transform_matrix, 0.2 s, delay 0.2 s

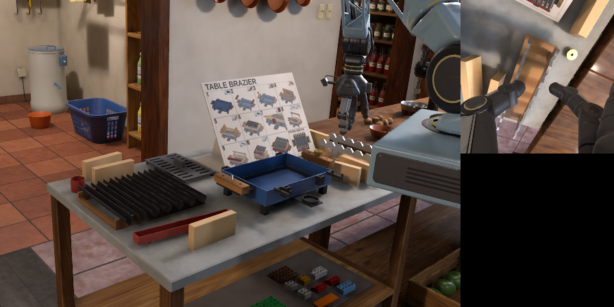R 480 -523 133, -1 0 -100, 7 -100 0, 38, tips 0 -32 176, 30 122 160, 0 30 178, -30 126 156. Base. Camera -73 1109 599, 49 -80 -33, -84 -54 5
matrix: 0.997 0.074 -0.011 0.480 0.074 -0.997 0.000 -0.523 -0.011 -0.001 -1.000 0.133; gripper: 0.038; thumb: 0.000 -0.032 0.176; index: 0.030 0.122 0.160; middle: 0.000 0.030 0.178; ring: -0.030 0.126 0.156
base: 0.000 0.000 0.000

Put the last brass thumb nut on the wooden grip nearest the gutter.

matrix: 0.805 0.593 0.003 0.505 0.593 -0.805 -0.003 -0.600 0.001 0.004 -1.000 0.125; index: 0.030 0.125 0.156; middle: 0.000 0.030 0.177; ring: -0.030 0.124 0.158
